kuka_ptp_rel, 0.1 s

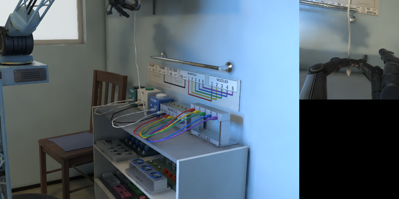R joints 82 57 117 133 67 -59 169, 684 -35 575, 91 -2 -42, 1 100 -4, 0, tips 0 -12 159, 30 95 176, 0 8 161, -30 94 176. Torso joints 537. Camera -270 -1702 491, 52 83 -21, 85 -53 0

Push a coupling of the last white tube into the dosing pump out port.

PTP_REL {A1 0.05, A2 -0.12, A3 0.32, A4 0.18, A5 0.22, A6 -0.19, A7 0.15}
